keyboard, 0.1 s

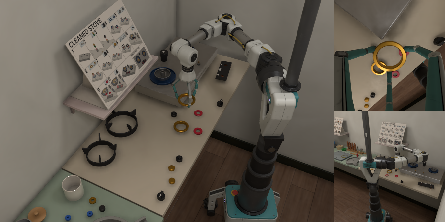R 102 1326 1428, 0 100 0, 94 0 -33, 89, tips 0 -49 199, 44 26 199, -45 27 199. Base. Camera 1434, 0 70 71, 100 0 0

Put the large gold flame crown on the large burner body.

> a7 r5 w21 x15
